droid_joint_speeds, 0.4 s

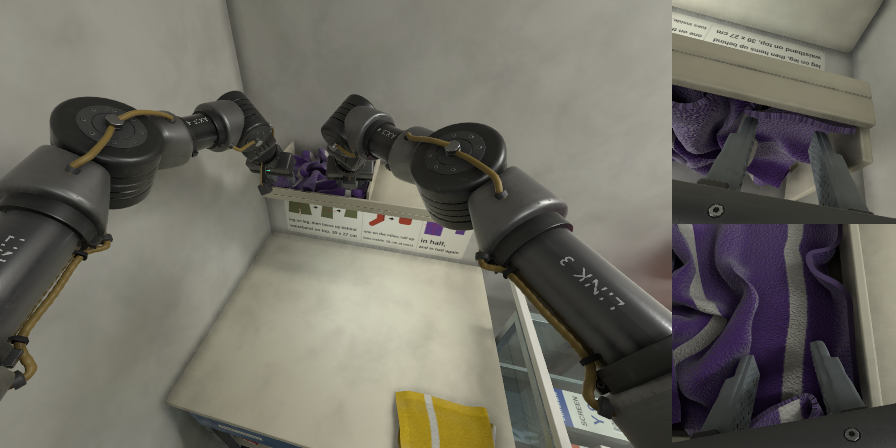R joints 99 -13 -119 30 -57 1 -36, 805 -39 562, 61 -4 -79, -7 -100 0, 44. L joints 103 5 -126 44 -42 14 -50, 826 149 561, 56 -13 -82, 22 97 0, 44. Torso joints 934. Base. Head 0 40. Camera 135 0 978, 76 0 -65, 0 -100 0

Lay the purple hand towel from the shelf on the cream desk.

[0.01, 0.03, 0.02, 0.06, -0.01, -0.03, 0.02, 0.60, 0.00, -0.01, 0.00, 0.01, -0.01, -0.01, 0.01, 0.60, 0.000, 0.000, 0.000, 0.000, 0.00, 0.00]
